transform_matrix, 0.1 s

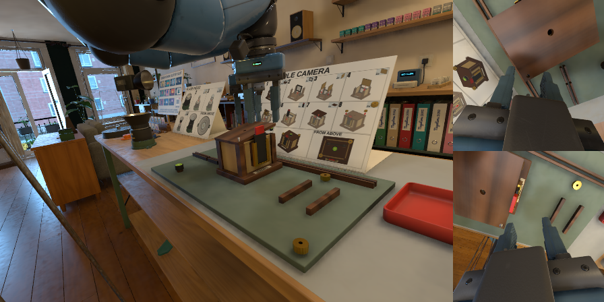R 497 -33 168, 2 2 -100, 53 -85 -1, 43. L 572 98 145, -7 -6 -100, -80 61 2, 43. Base. Camera 147 -376 240, 55 78 -28, 79 -60 -11
right matrix: 0.851 0.525 0.017 0.497 0.525 -0.851 0.023 -0.033 0.027 -0.011 -1.000 0.168; gripper: 0.043
left matrix: -0.602 -0.796 -0.067 0.572 -0.794 0.605 -0.064 0.098 0.092 0.015 -0.996 0.145; gripper: 0.043
base: 0.000 0.000 0.000

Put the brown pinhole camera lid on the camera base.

right matrix: 0.931 0.366 0.009 0.529 0.366 -0.931 0.009 -0.071 0.011 -0.005 -1.000 0.151
left matrix: -0.369 -0.928 -0.060 0.549 -0.927 0.372 -0.051 0.080 0.069 0.037 -0.997 0.165
